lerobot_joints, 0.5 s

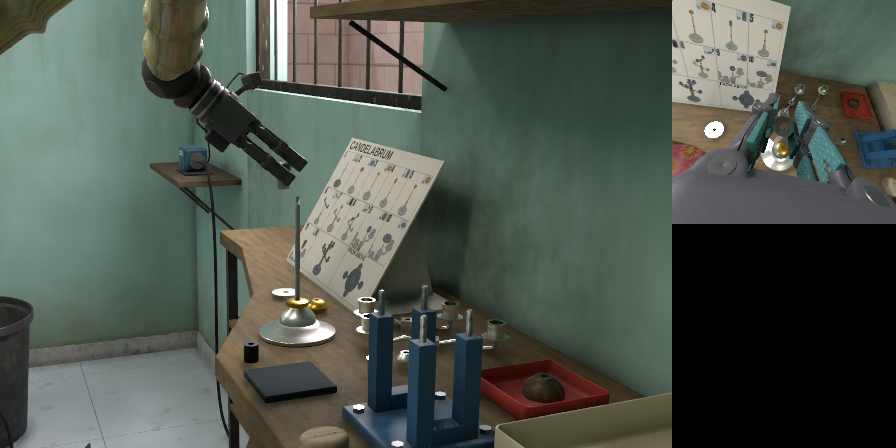R joints 130 11 62 109 -107 -75 -68, 754 102 1086, 75 -17 -64, -22 -98 0, 23. Torso joints 561. Camera 282 -1122 1259, 41 89 -20, 91 -41 1
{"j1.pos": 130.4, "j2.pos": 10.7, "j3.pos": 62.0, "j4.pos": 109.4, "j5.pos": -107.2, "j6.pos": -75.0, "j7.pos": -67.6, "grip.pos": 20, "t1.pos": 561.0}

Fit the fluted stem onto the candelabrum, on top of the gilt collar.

{"j1.pos": 131.7, "j2.pos": 15.7, "j3.pos": 60.8, "j4.pos": 112.2, "j5.pos": -108.2, "j6.pos": -74.2, "j7.pos": -69.4, "grip.pos": 16, "t1.pos": 562.1}
